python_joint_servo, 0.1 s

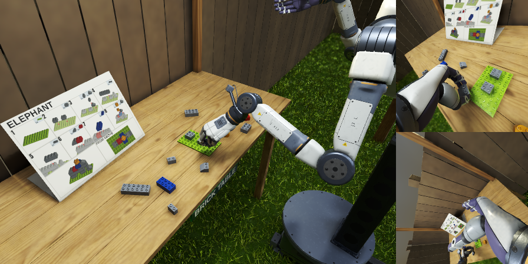R joints 32 33 -10 133 -120 66 -62, 498 -83 482, 17 98 7, 90 -12 -41, 96, tips 15 -12 123, 21 106 124, 4 106 125, -13 107 122, -28 104 102. L joints -11 27 13 117 1 -79 72, 448 453 79, 28 -11 -95, -40 -92 -1, 25, tips 15 -25 124, 23 -66 125, 6 -66 125, -10 -43 56, -22 -42 51. Torso joints 754. Base. Camera -49 1059 735, 53 -58 -62, -73 -68 0
right.servo_j([0.566, 0.574, -0.173, 2.326, -2.099, 1.150, -1.091])
right.gripper.move(0.096)
right.move_thumb(0.015, -0.012, 0.123)
right.move_index(0.021, 0.106, 0.124)
right.move_middle(0.004, 0.106, 0.125)
right.move_ring(-0.013, 0.107, 0.122)
right.move_little(-0.028, 0.104, 0.102)
left.servo_j([-0.199, 0.470, 0.228, 2.040, 0.023, -1.377, 1.253])
left.gripper.move(0.025)
left.move_thumb(0.015, -0.025, 0.124)
left.move_index(0.023, -0.066, 0.125)
left.move_middle(0.006, -0.066, 0.125)
left.move_ring(-0.010, -0.043, 0.056)
left.move_little(-0.022, -0.042, 0.051)
torso.move(0.754)
base.move(0.000, 0.000, 0.000)

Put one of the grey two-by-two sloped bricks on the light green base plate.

left.servo_j([-0.116, 0.394, 0.164, 2.026, -0.135, -1.506, 1.365])
left.gripper.move(0.011)
left.move_thumb(0.019, -0.059, 0.112)
left.move_index(0.022, -0.050, 0.120)
left.move_middle(0.005, -0.049, 0.118)
left.move_little(-0.021, -0.041, 0.052)
